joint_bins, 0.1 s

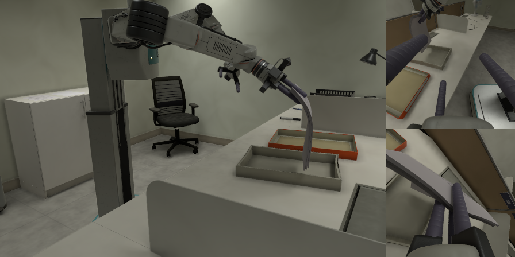R joints 93 65 72 112 8 73 -22, 726 -370 284, 77 -25 -58, 55 -18 82, 18. L joints 122 45 24 115 58 -51 59, 510 55 311, 2 -97 -22, -98 -7 21, 116. Torso joints 766. Camera 484 -1407 462, -12 96 -27, 99 12 -2

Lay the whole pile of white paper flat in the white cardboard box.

128 121 128 122 129 128 129 32 128 128 128 128 128 128 128 255 128
